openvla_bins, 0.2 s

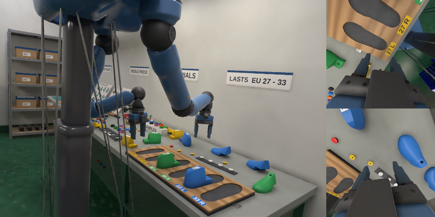R 230 158 1275, -9 99 14, 99 8 9, 69. L -133 144 1158, -2 99 16, -64 11 -76, 58. Base. Camera 436, 9 -98 -15

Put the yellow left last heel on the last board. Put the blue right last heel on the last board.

131 128 139 129 123 128 186 128 128 128 128 128 128 158 128 128 128
